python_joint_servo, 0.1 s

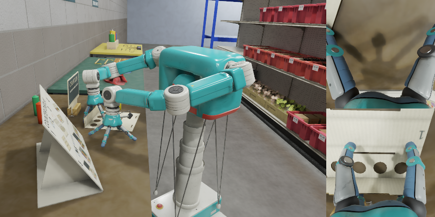R joints 54 50 -47 97 78 -97 47, 464 -248 24, -9 8 -99, 99 6 -8, 126, tips 0 -72 123, 73 0 123, 0 73 123, -73 0 123. L joints 79 7 -70 60 -112 88 -161, 498 -26 -3, 7 6 -100, -67 74 0, 126, tips 0 105 99, 105 0 99, 0 -104 100, -104 0 100. Torso joints 385. Base. Camera 949 862 523, -60 -72 -35, -78 62 5
right.servo_j([0.951, 0.870, -0.819, 1.686, 1.354, -1.701, 0.825])
right.gripper.move(0.126)
right.move_thumb(0.000, -0.072, 0.123)
right.move_index(0.073, 0.000, 0.123)
right.move_middle(0.000, 0.073, 0.123)
right.move_ring(-0.073, 0.000, 0.123)
left.servo_j([1.383, 0.119, -1.214, 1.048, -1.948, 1.544, -2.811])
left.gripper.move(0.126)
left.move_thumb(0.000, 0.105, 0.099)
left.move_index(0.105, 0.000, 0.099)
left.move_middle(0.000, -0.104, 0.100)
left.move_ring(-0.104, 0.000, 0.100)
torso.move(0.385)
base.move(0.000, 0.000, 0.000)

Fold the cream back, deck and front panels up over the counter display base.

right.servo_j([0.951, 0.868, -0.820, 1.681, 1.354, -1.701, 0.822])
right.move_thumb(0.000, -0.073, 0.123)
right.move_index(0.073, 0.000, 0.124)
right.move_middle(0.000, 0.073, 0.124)
right.move_ring(-0.072, 0.000, 0.123)
left.servo_j([1.387, 0.083, -1.274, 1.021, -2.013, 1.547, -2.756])
left.move_index(0.089, 0.000, 0.114)
left.move_middle(0.000, -0.105, 0.099)
left.move_ring(-0.105, 0.000, 0.099)
